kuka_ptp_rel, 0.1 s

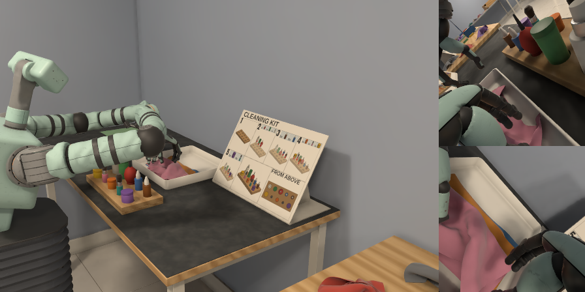R joints 110 56 -76 102 99 -95 102, 605 -94 894, -9 -1 -100, 100 -1 -9, 36, tips 13 15 104, 18 63 105, 3 64 106. L joints 90 41 -50 71 137 -99 -18, 597 55 853, -9 0 -100, 11 99 -1, 30, tips 10 -18 103, 20 -61 108, 2 -60 106. Torso joints 111. Base. Camera -127 -1452 1461, 55 77 -32, 82 -58 0

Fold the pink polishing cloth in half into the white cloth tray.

L: PTP_REL {A1 -0.08, A2 -0.27, A3 -0.12, A4 -0.48, A5 0.54, A6 -0.45, A7 -0.09}
L: GRIP(30.5)
L: SET_index({index_x -0.2, index_y 1.4, index_z -0.7})
